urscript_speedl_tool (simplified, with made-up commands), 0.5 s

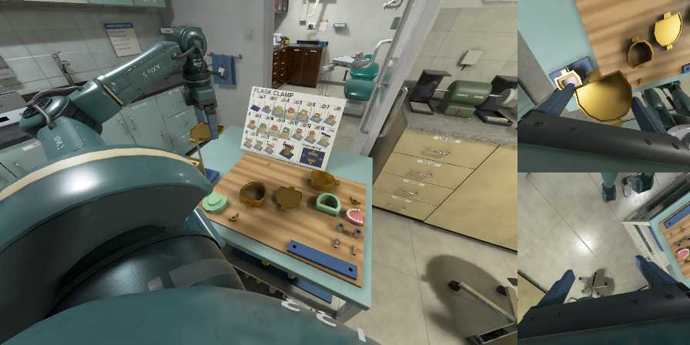R 428 188 -47, 0 100 0, -64 0 77, 110. L -155 253 507, 1 100 -1, 54 -1 -84, 101. Base. Head 50 40. Camera 513, 0 65 76, 100 0 0

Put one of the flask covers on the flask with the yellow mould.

right: speedl(in_tool([0.000, 0.000, 0.000, 0.00, 0.00, 0.00]), a=5)
right: rq_move(0)
left: speedl(in_tool([-0.112, -0.199, 0.060, 0.01, 0.00, -0.04]), a=5)
left: rq_move(46)
set_base([0.000, 0.000, 0.000])
set_head([0.00, 0.00])
